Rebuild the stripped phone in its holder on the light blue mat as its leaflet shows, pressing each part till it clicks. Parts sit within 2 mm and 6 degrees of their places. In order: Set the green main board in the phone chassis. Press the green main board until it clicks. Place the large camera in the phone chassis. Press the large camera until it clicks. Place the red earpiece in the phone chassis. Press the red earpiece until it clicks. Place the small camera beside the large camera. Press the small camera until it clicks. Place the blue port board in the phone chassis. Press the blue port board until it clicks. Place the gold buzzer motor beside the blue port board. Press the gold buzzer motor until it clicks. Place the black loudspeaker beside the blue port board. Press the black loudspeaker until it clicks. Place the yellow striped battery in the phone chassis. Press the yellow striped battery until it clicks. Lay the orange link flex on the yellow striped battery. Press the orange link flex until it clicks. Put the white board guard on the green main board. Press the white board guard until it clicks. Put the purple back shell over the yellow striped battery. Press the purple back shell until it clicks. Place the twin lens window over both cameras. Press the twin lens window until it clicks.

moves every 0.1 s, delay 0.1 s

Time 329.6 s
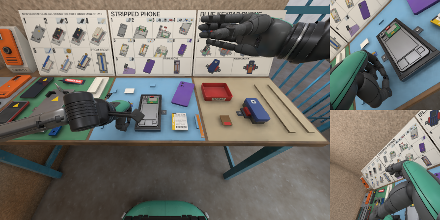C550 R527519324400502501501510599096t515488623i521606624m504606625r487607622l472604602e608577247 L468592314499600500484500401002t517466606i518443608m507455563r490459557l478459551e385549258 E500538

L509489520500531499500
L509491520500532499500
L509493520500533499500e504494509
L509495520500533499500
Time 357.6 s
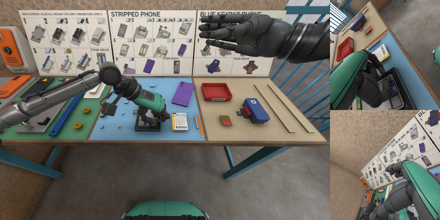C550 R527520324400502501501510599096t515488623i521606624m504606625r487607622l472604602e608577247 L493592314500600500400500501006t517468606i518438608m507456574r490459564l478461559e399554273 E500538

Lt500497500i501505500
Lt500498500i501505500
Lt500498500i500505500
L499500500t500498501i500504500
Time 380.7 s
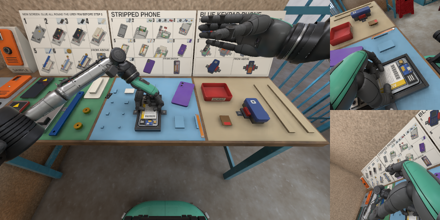C550 R527519324400502501501510599096t515488623i521606624m504606625r487607622l472604602e608577247 L486594327497592461400498502018t517476606i517430607m506456575r490460566l479461560e414558283 E500538

L499511500
hold
Lt498500501i499500502
hold
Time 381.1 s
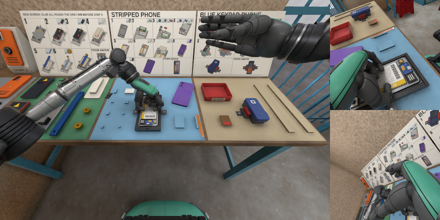C550 R527520324400502501501510599096t515488623i521606624m504606625r487607622l472604602e608577247 L486595327497592462400498503017t518476606i518431607m506456575r490460566l479461560e414558283 E500538

L500510499499500500500
hold
Lt497500502
Lt496501502i498497502
L500505499t496502502
L499500500i498496503
L499494500t496502502
L499491500i498496502
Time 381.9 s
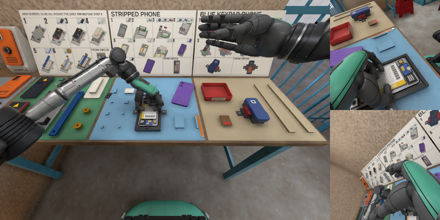C550 R527519324400502501501510599096t515488623i521606624m504606625r487607622l472604602e608577247 L486594326497592461400498503019t516477607i517430608m506456575r490460566l479461560e414558283 E500538

L500492499t500501500i499498500
Lt502500499i500501498
Lt503500499
hold
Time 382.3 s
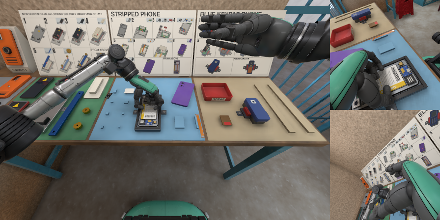C550 R527519324400502501501510599096t515488623i521606624m504606625r487607622l472604602e608577247 L486591326497592461400498503021t516478607i517428608m506456575r490460566l479461560e414557283 E500538

R501500500 L500499500t501497499i500504499
R504500499 L503495499t501495500i501505500
R508500497 L507490497i501505500
R515500496 L515487492502500500500i500505500
R521500494 L524487487505500500500i500504500e500496502
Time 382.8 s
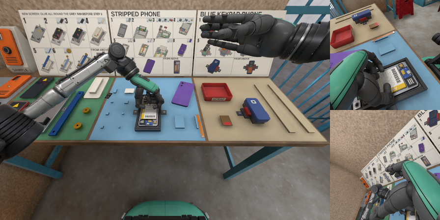C550 R529519323400502501501510599096t515488623i521606624m504606625r487607622l472604602e609577245 L488589325497592461400498502014t517474607i517433608m506457575r490460566l479461560e414556283 E500538

R527500493 L536488481508499500500t500498500
R531499492 L544491477511498500500t500497500
R529500493 L548495474512498499500t500500499i501502499
R523500494 L549500473513498499500t500495497i501507497m500500498r500500498l500500498
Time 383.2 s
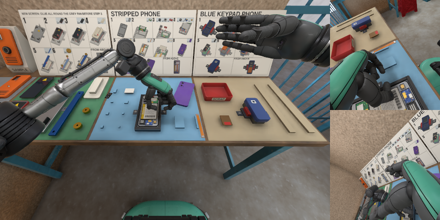C550 R541519320400502501502510599096t515488623i521606624m504606625r487607622l472604602e610578238 L503585318498596473400498501010t517471607i518436608m506457575r490460566l479461560e416556285 E500538

R516500496 L548504474513498499500t500500499i500501500m500500499r500500499l501500500
R510500497 L548507474513498500500t500496499i500504499m500500498r500500498l500500499
R505500498 L546512475512498500500t500501501i499497501m500500501r500500501l500500501
L542517477511499499500e522504506
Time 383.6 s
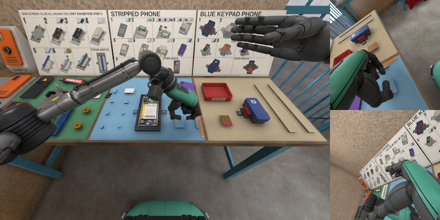C550 R547519318400502501501510599096t515488623i521606624m504606625r487607622l472604602e610579236 L523587308499600491400499498005t517468605i518440607m506457573r490460565l479461559e425558287 E500538

L533521483507499499500t500501501
L523522488504499499500
L512519494
L505514497501500500500
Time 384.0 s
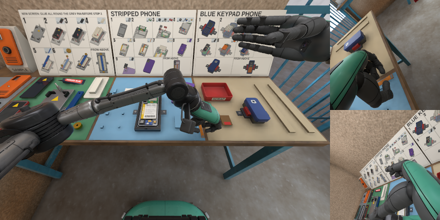C550 R547519318400502501501510599096t515488623i521606624m504606625r487607622l472604602e610579236 L535594302499600499400499497007t517469606i518437607m506457574r490460566l478461560e430560288 E500538

L501508500
hold
L500500500
hold
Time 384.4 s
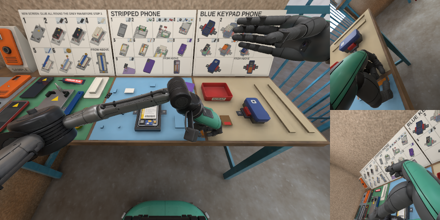C550 R547519318400502501501510599096t515488623i521606624m504606625r487607622l472604602e610579236 L537598301499600500400499497007t517469606i518437607m506457574r490460566l478461560e431562287 E500538

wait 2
L501501500
L501503500
L501505500
L500505500500499500500
L500504500
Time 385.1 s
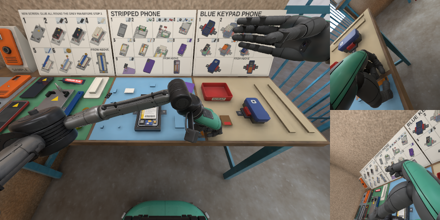C550 R547519318400502501501510599096t515488623i521606624m504606625r487607622l472604602e610579236 L537599301499600500400499497007t517469606i518437607m506457574r490460566l478461560e431562287 E500538

L500502500
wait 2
Lt500495500i500504501
hold
Li500504500
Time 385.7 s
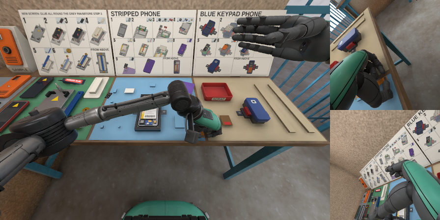C550 R547519318400502501501510599096t515488623i521606624m504606625r487607622l472604602e610579236 L537600301500600500400500496004t517467606i518439608m506457574r490460566l478461560e431563287 E500538

Li501505500
Lt500499500i501505500
Lt500503500i500501500
Lt500500499i500501499m500500499r500500499l501500499
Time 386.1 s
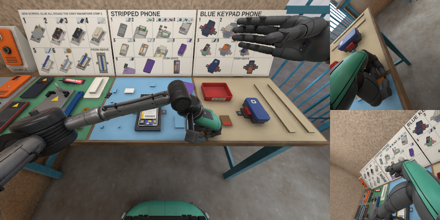C550 R547519318400502501501510599096t515488623i521606624m504606625r487607622l472604602e610579236 L537600301500600500400500496001t517465607i519442608m506457574r490460566l478461560e431563287 E500538

Lt501497498i501503498m500500497r500500497l501500497
Lt501496498i501504498
Lm500500497r500500497l501500497
Lt500496498i500505498m500500497r500500497l501500497
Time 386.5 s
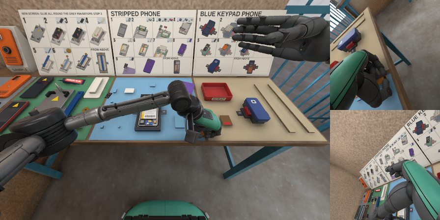C550 R547519318400502501501510599096t515488623i521606624m504606625r487607622l472604602e610579236 L537600301499600500400499496001t518465606i519443608m506457572r490460564l479461557e431563287 E500538

Lm500500497r500500497
Lm500500497r500500497l500500498
L500498500m500500497r500500497l500500498
L499495500
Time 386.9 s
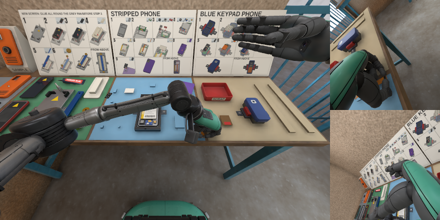C550 R547519318400502501501510599096t515488623i521606624m504606625r487607622l472604602e610579236 L537600301499600500400499496001t517466606i518443608m506457568r491460560l479461554e431563287 E500538

L496489501m500500497r500499498l500499498
L491482502
L482477504500501500500
L471476508m500499499r499499499l500499499
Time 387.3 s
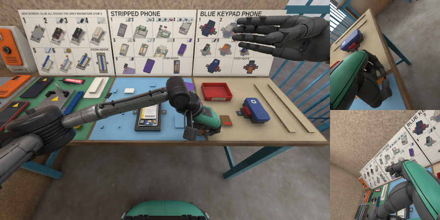C550 R547519318400502501501510599096t515488623i521606624m504606625r487607622l472604602e610579236 L535596302500600500400500496001t517466606i518443608m506457564r491460558l479460552e430561287 E500538

L460479511500501500500
L453483513500502500500
L449489514m500499499r500498499l500499500
L448494515500502500500e462491482
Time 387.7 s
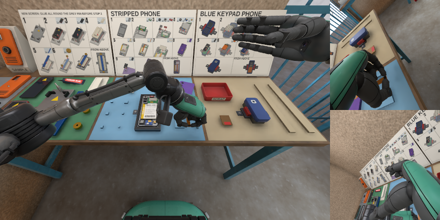C550 R547519318400502501501510599096t515488623i521606624m504606625r487607622l472604602e610579236 L521587306500600501400500498001t517466606i518443608m506456563r490459557l478459551e418557285 E500538

L449498514500502500500
L451502514500502500500
L457507512499502501500
L465509510
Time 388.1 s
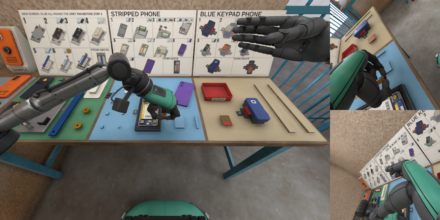C550 R547519318400502501501510599096t515488623i521606624m504606625r487607622l472604602e610579236 L500586312500600501400500501002t517466606i518443608m506455563r490457556l478458551e403555277 E500538

L477510507
L487510503
L495507501
hold
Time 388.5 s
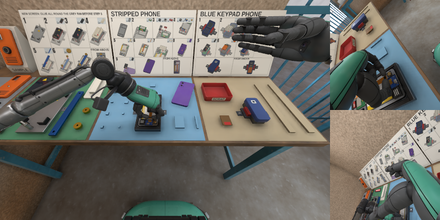C550 R547519318400502501501510599096t515488623i521606624m504606625r487607622l472604602e610579236 L489590315500600500400500502002t517466606i518443608m506455563r490457556l478458551e397555271 E500538

L500501500
hold
L500500500
L500501500
L500503500500498500500
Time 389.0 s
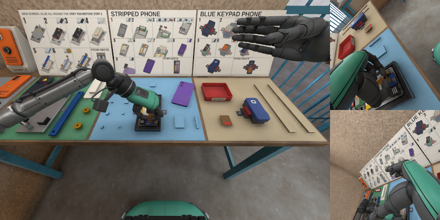C550 R547519318400502501501510599096t515488623i521606624m504606625r487607622l472604602e610579236 L488591315499600500400499502002t517466606i518443608m506455563r490457556l478458551e397555271 E500538

L500504500
L500505500
L500505500
L500504500
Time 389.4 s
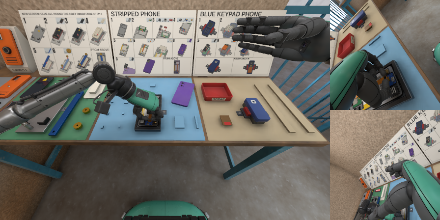C550 R547519318400502501501510599096t515488623i521606624m504606625r487607622l472604602e610579236 L489593315499600500400499500002t517466606i518443608m506455563r490457556l478458551e397556271 E500538

L500503500
hold
L500501499
hold
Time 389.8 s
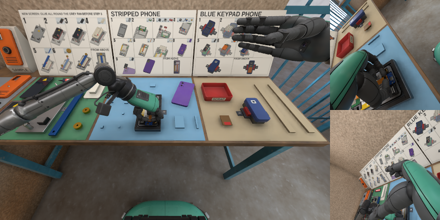C550 R547519318400502501501510599096t515488623i521606624m504606625r487607622l472604602e610579236 L489594315499600500400499500002t517466606i518443608m506455563r490457556l478458551e397556270 E500538

hold
L500500500i501504498
Lt500498499i500502499
Lt500501500i500499500
hold
L500498500t500502500i500498500
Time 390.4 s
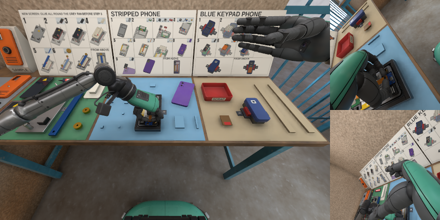C550 R547519318400502501501510599096t515488623i521606624m504606625r487607622l472604602e610579236 L489594315499600500400499500002t517466606i518443607m506455563r490457556l478458551e397556270 E500538

L500495501t500503500i499497500
L500493503t500503500i499495500m500501502r500501502l500501501
L500493506t500501500m500501506r500503503l501502503
L499495516m500502507r500502506l501503504
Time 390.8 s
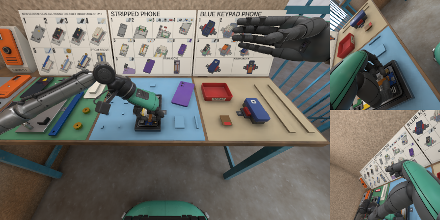C550 R547519318400502501501510599096t515488623i521606624m504606625r487607622l472604602e610579236 L489593316499600500400499500007t517469606i518439608m506455563r490457556l478458551e397556271 E500538

L499497526m500501507r500501504l500501505
L499500527m500500506r500500503e511497512
L499502522m500499503r500500502l500500503
L499501513m500500502r500500502
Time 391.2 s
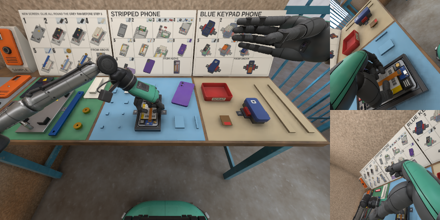C550 R547519318400502501501510599096t515488623i521606624m504606625r487607622l472604602e610579236 L488592324499600500400499500007t517469606i518437608m506457572r490460562l478461557e401555275 E500538

Lm500500501r500500502l501500502
Lr500500502
Lr500500502
L500500500499500499500t500497500i500503500
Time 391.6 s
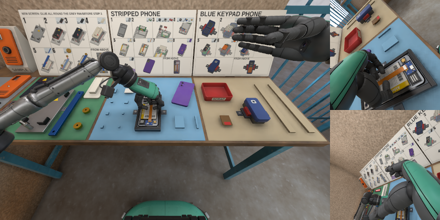C550 R547519318400502501501510599096t515488623i521606624m504606625r487607622l472604602e610579236 L488592328499600500400499500007t517469606i518437608m506457574r490460565l479461559e402555276 E500538

L501500500493501500500t500495500i501505500
L502500499487501500500
L503500500484501500500i501505500
L501500502484500500500i500505500
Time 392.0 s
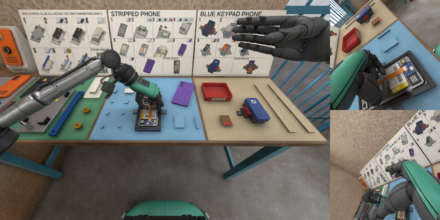C550 R547519318400502501501510599096t515488623i521606624m504606625r487607622l472604602e610579236 L488592327499599488400500501001t517465606i519441608m506457574r490460566l479461559e407555279 E500538

L500500502489500500500t500499500i500505500
Lt500498500i500505500
L500503499t500497500
L500506499t500497500
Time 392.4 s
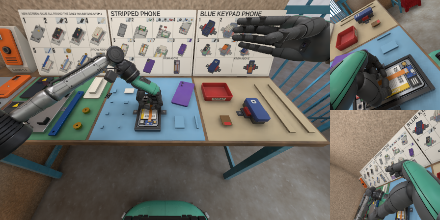C550 R547519318400502501501510599096t515488623i521606624m504606625r487607622l472604602e610579236 L489592327499597475400500501000t517463606i519447608m506457574r490460566l479461559e409556281 E500538

L500508500t500496500
L500508500t500496500
L500510500
L500512500t500501500
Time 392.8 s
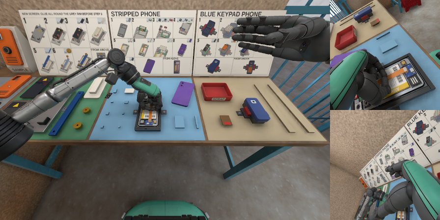C550 R547519318400502501501510599096t515488623i521606624m504606625r487607622l472604602e610579237 L489594327500597476400500501000t518460606i519448608m506457574r490460566l479461559e410557281 E500538

Lt500499499i501503498m500500499r500500499l500500499
L500510500t500496499i501505498m500500497r500500497l500500497
L500504500t500495499i501505498
L499498500m500500497r500500497l501500497
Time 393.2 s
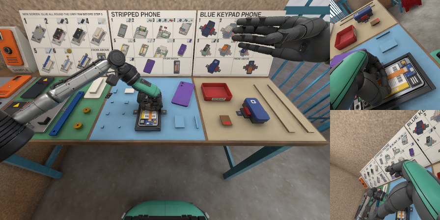C550 R547519318400502501501510599096t515488623i521606624m504606625r487607622l472604602e610579237 L489595327500597476400500501000t518461604i520449606m506457572r490460564l479461558e410557281 E500538

L499493500m500500497r500500497l501499498
L500489500t500495498m500500497l501499498
L500491499i501505497m500500497r500500497l500500498
Lm500500497l500500498
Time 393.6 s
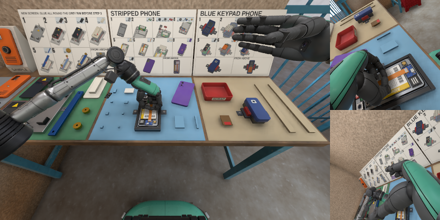C550 R547519318400502501501510599096t515488623i521606624m504606625r487607622l472604602e610579236 L489592327499597476400499501000t518460605i520449607m507457569r490460561l479460555e409556281 E500538

Lm500500497r500499497l500500498
Li500505497m500500497l500499498
L500499500
L498495502t500502500i499499499m500500501r500500501l500500501
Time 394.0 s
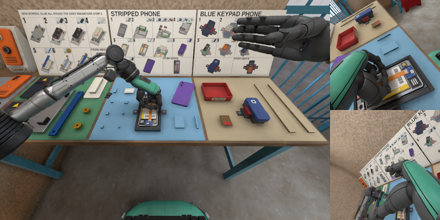C550 R547519318400502501501510599096t515488623i521606624m504606625r487607622l472604602e610579236 L489591327499597476400500501000t518460605i521449607m507456565r490459558l479460552e409556281 E500538

L495491506501500500500t498514503i497485501m500500506r500501504l500500503
L489489514502500500500t497522503i497474501m500500509r500501508l501503505
L482489521504500500500t498520501i496476500m500500507l500501506e499489504
L475491530506500500500t499512500m500500505l500501504e498488503
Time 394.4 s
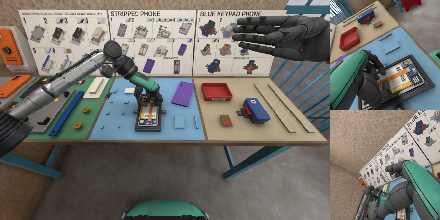C550 R547519318400502501501510599096t515488623i521606624m504606625r487607622l472604602e610579236 L486588330499597477400499501012t516472608i518435608m507457570r491460562l479460555e409554282 E500538

L469495536508500500500t501505499
L466500539509500500500i500499500l500500501
L466503540510500500500
L467508539510500501500
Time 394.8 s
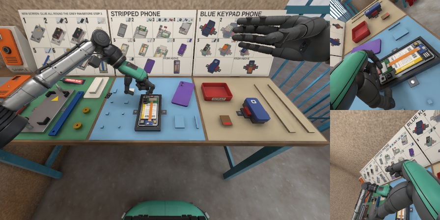C550 R547519318400502501501510599096t515488623i521606624m504606625r487607622l472604602e610579236 L475586344500599487400500501030t516484607i516421607m507457575r491460566l479461559e410550283 E500538

L469513536509500501500
L475517529507500500500
L482519521504500500500
L491517512
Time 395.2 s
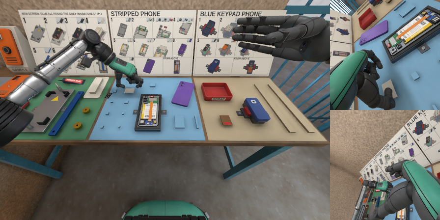C550 R547519318400502501501510599096t515488623i521606624m504606625r487607622l472604602e610579236 L461592360500600499400500501030t516484607i516421607m507457575r491460566l478461560e414549286 E500538

L496513505
L499507501
L499503500501500500500
hold
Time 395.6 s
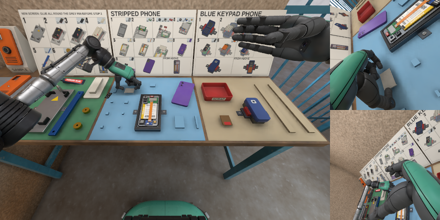C550 R547519318400502501501510599096t515488623i521606624m504606625r487607622l472604602e610579236 L459597362499600499400499501030t516484607i516421607m507457575r491460566l478461560e416550286 E500538

hold
L500501499
L500503499500500501500
L499504499
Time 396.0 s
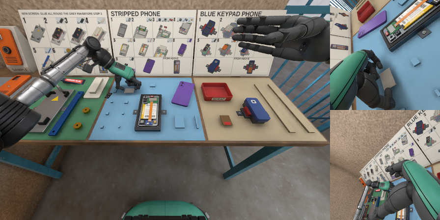C550 R547519318400502501501510599096t515488623i521606624m504606625r487607622l472604602e610579236 L459598362499600500400499501030t516484607i516421607m507457575r491460566l478461560e415551286 E500538

L500503499
L500502499
L500501500
L500501500
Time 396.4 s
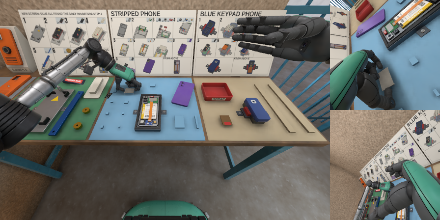C550 R547519318400502501501510599096t515488623i521606624m504606625r487607622l472604602e610579236 L459599362498600500400498501030t516484607i516421607m507457575r491460566l478461560e415551286 E500538

hold
hold
hold
Lt500495499i500505500
hold
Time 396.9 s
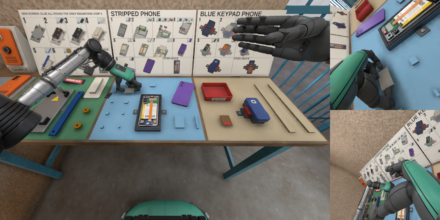C550 R547519318400502501501510599096t515488623i521606624m504606625r487607622l472604602e610579236 L459599362498600500400498501029t516483607i516423607m507457575r491460566l478461560e415551286 E500538

Li500505500
Lt501497500i501505500
Lt500499500i500502500m500500499
Lt500497500i500503499m500500497r500499498l501500498
Lt500497499r500500497
Lt500496499i500504499m500500497l501500497
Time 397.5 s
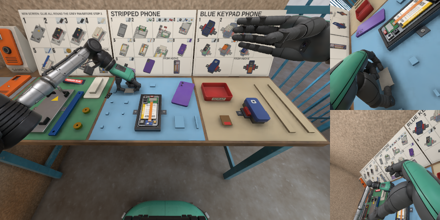C550 R547519318400502501501510599096t515488623i521606624m504606625r487607622l472604602e610579236 L459599362498600500400498501024t516481607i516427608m507457573r491459564l479461559e415551286 E500538

Lm500500497r499500497
Lt500495499i501505499m500500497l500500498
Lm500500497r500500497l500500498
L500498500t500494498i501506498m500500497r500499497l500500498
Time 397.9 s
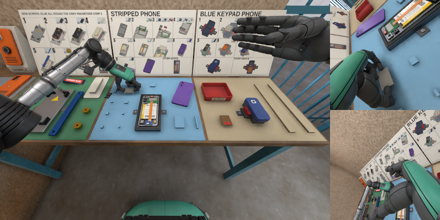C550 R547519318400502501501510599096t515488623i521606624m504606625r487607622l472604602e610579236 L459599362498600500400498501024t516480607i516426608m507457569r490460561l479461556e415551286 E500538

L500495500
L503490498i501507498m500500497r500499498l501499498
L508484494e493494498
L516481489m500499498r500499498l500499498
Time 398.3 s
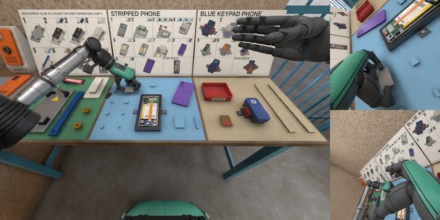C550 R547519318400502501501510599096t515488623i521606624m504606625r487607622l472604602e610579236 L459597362498600500400498501024t516480607i517426608m507457566r490459559l479461554e415551286 E500538

L524481483
L532485478
L537489475m500499498r499499499l500499499
L538494474
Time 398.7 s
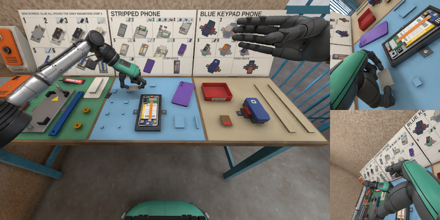C550 R547519318400502501501510599096t515488623i521606624m504606625r487607622l472604602e610579236 L469590356498600501400498501024t516480607i517426608m507456564r490458557l478460552e411550284 E500538

L538498475
L533502478
L527505482500501499500e502504500
L519507487e501503499
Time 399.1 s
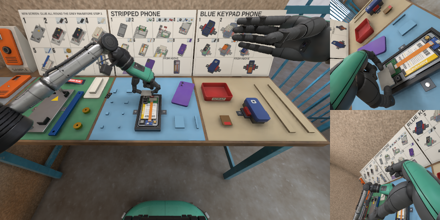C550 R547519318400502501501510599096t515488623i521606624m504606625r487607622l472604602e610579236 L484589346498600501400498501025t516480607i517426608m507455562r490457556l478459551e411552283 E500538

L511508493
L505506497
hold
hold
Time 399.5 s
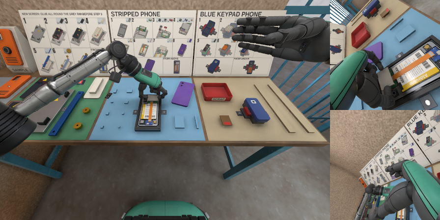C550 R547519318400502501501510599096t515488623i521606624m504606625r487607622l472604602e610579236 L490592342499600501400499502025t516480607i517426608m507455562r490457556l478459551e412554283 E500538

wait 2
L499501500
L498503500500499500500
L498504500
L499504500
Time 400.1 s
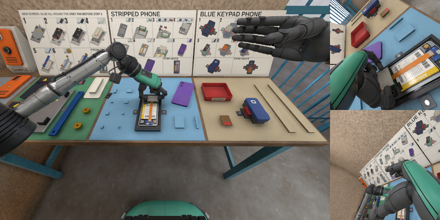C550 R547519318400502501501510599096t515488623i521606624m504606625r487607622l472604602e610579236 L489593342499600501400499501025t516480607i517426608m507455562r490457556l478459551e412554283 E500538

hold
L501502500
hold
hold
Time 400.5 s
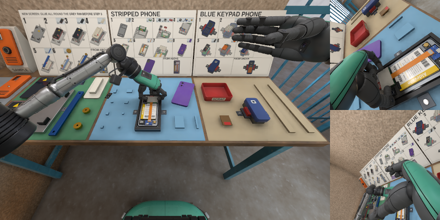C550 R547519318400502501501510599096t515488623i521606624m504606625r487607622l472604602e610579236 L489594342499600501400499501025t516480606i517426608m507455562r490457556l478459551e412555283 E500538

hold
Lt500497499i500503499
L500499500t500499500i500501500
Lt499501500i500499500
Lt498502500i500498500
L500498499t498503501i500497500
